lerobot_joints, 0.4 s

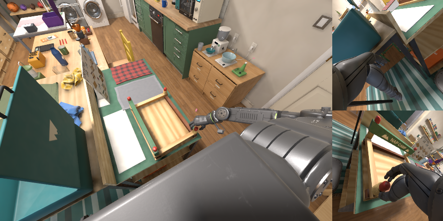R joints -32 71 -12 105 103 -25 -67, 308 -346 940, 2 3 -100, 62 78 4, 37, tips 12 14 104, 20 64 105, 5 64 105, -8 34 56, -18 33 50. L joints -64 54 -13 117 -49 -29 97, 140 319 885, 0 0 -100, -100 0 0, 81, tips 13 10 103, 18 -89 104, 3 -90 105, -11 -90 102, -24 -88 86. Torso joints 937. Base. Camera 113 -34 1601, 50 -26 -83, -47 -88 0
{"right_j1.pos": -32.3, "right_j2.pos": 71.4, "right_j3.pos": -12.3, "right_j4.pos": 105.0, "right_j5.pos": 103.3, "right_j6.pos": -25.0, "right_j7.pos": -66.8, "right_grip.pos": 46, "right_thumb_x.pos": 12.1, "right_thumb_y.pos": 14.5, "right_thumb_z.pos": 104.5, "right_index_x.pos": 20.3, "right_index_y.pos": 63.9, "right_index_z.pos": 105.3, "right_middle_x.pos": 5.4, "right_middle_y.pos": 64.1, "right_middle_z.pos": 105.0, "right_ring_x.pos": -8.4, "right_ring_y.pos": 33.7, "right_ring_z.pos": 55.6, "right_little_x.pos": -17.6, "right_little_y.pos": 33.0, "right_little_z.pos": 49.9, "left_j1.pos": -63.7, "left_j2.pos": 54.0, "left_j3.pos": -13.4, "left_j4.pos": 116.8, "left_j5.pos": -49.4, "left_j6.pos": -29.4, "left_j7.pos": 97.4, "left_grip.pos": 100, "left_thumb_x.pos": 12.7, "left_thumb_y.pos": 10.3, "left_thumb_z.pos": 103.3, "left_index_x.pos": 17.7, "left_index_y.pos": -89.0, "left_index_z.pos": 104.3, "left_middle_x.pos": 3.3, "left_middle_y.pos": -89.5, "left_middle_z.pos": 105.3, "left_ring_x.pos": -10.6, "left_ring_y.pos": -90.1, "left_ring_z.pos": 102.1, "left_little_x.pos": -23.7, "left_little_y.pos": -87.9, "left_little_z.pos": 85.7, "t1.pos": 936.8, "forward.pos": 0.0, "left.pos": 0.0, "turn_left.pos": 0.0}

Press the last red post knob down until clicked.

{"right_j1.pos": -39.8, "right_j2.pos": 71.3, "right_j3.pos": -2.5, "right_j4.pos": 108.3, "right_j5.pos": 100.5, "right_j6.pos": -27.3, "right_j7.pos": -63.3, "right_grip.pos": 46, "right_thumb_x.pos": 12.2, "right_thumb_y.pos": 14.4, "right_thumb_z.pos": 104.5, "right_index_x.pos": 20.3, "right_index_y.pos": 64.0, "right_index_z.pos": 105.3, "right_middle_x.pos": 5.5, "right_middle_y.pos": 64.1, "right_middle_z.pos": 105.0, "right_ring_x.pos": -8.5, "right_ring_y.pos": 33.7, "right_ring_z.pos": 55.6, "right_little_x.pos": -17.3, "right_little_y.pos": 33.0, "right_little_z.pos": 50.0, "left_j1.pos": -63.6, "left_j2.pos": 53.9, "left_j3.pos": -13.4, "left_j4.pos": 116.7, "left_j5.pos": -49.4, "left_j6.pos": -29.4, "left_j7.pos": 97.4, "left_grip.pos": 100, "left_thumb_x.pos": 12.6, "left_thumb_y.pos": 10.3, "left_thumb_z.pos": 103.3, "left_index_x.pos": 17.7, "left_index_y.pos": -89.0, "left_index_z.pos": 104.3, "left_middle_x.pos": 3.3, "left_middle_y.pos": -89.5, "left_middle_z.pos": 105.3, "left_ring_x.pos": -10.6, "left_ring_y.pos": -90.1, "left_ring_z.pos": 102.1, "left_little_x.pos": -23.7, "left_little_y.pos": -87.8, "left_little_z.pos": 85.8, "t1.pos": 937.2, "forward.pos": 0.0, "left.pos": 0.0, "turn_left.pos": 0.0}
